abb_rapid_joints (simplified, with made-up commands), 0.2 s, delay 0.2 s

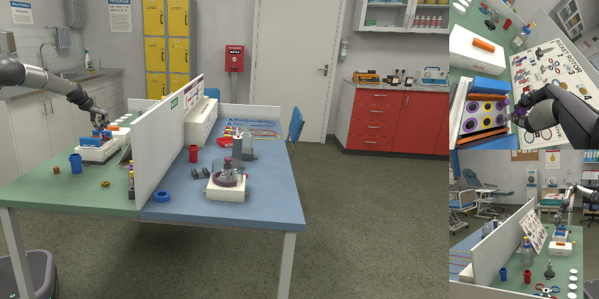R joints 120 47 51 113 -110 -42 61, 522 -93 147, -1 4 -100, 96 27 0, 7, tips 12 27 104, 20 45 106, 4 48 105, -8 36 47. Torso joints 819. Base. Camera 471 -1561 560, 39 85 -34, 91 -40 3
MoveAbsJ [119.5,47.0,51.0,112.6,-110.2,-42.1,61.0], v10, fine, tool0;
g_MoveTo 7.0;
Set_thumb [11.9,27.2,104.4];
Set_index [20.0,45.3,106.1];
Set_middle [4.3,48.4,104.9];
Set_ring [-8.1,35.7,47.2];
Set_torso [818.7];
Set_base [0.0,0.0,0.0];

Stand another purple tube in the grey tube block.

MoveAbsJ [118.0,46.9,50.5,112.4,-112.6,-40.9,62.7], v30, fine, tool0;
g_MoveTo 0.0;
Set_thumb [14.8,44.0,98.5];
Set_index [17.7,35.6,102.2];
Set_middle [4.3,39.6,100.2];
Set_ring [-8.1,34.9,47.8];
